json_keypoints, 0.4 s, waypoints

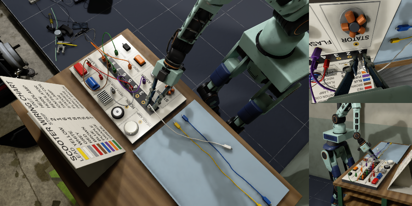R 536 -75 58, 59 24 -77, -38 93 0, 20. Base. Camera 729 269 945, -21 -35 -91, -87 50 1
{"arm": {"points": [464.5, -103.8, 150.6, 543.2, -93.4, 58.3, 528.1, -56.2, 58.3]}, "base": [0.0, 0.0, 0.000]}

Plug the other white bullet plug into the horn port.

{"arm": {"points": [455.0, -108.4, 164.2, 533.7, -97.8, 72.0, 518.5, -60.7, 72.1]}, "base": [-0.5, -0.7, 0.000]}
